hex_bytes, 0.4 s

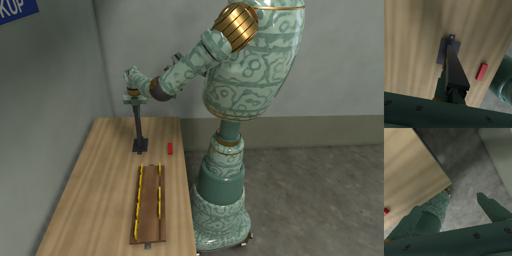R -58 628 1275, 0 100 0, 28 0 96, 110. L -249 607 961, 0 100 1, 99 0 11, 5. Base. Camera 1574, 3 58 82, 100 -5 0

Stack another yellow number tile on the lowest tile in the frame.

800800800800800800000800800800800800800D46800800800
